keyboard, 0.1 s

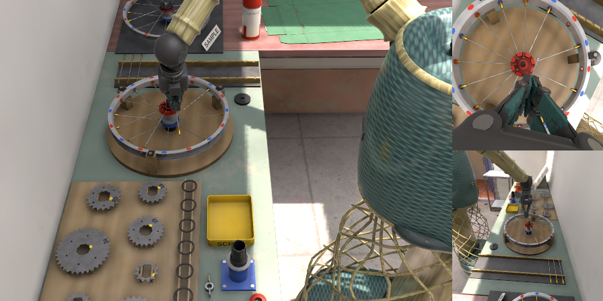R -153 968 1148, -4 97 25, 99 0 17, 1. Base. Camera 1130, 0 72 70, 100 0 0

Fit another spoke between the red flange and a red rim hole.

> d2 f12 s3 q2 x1
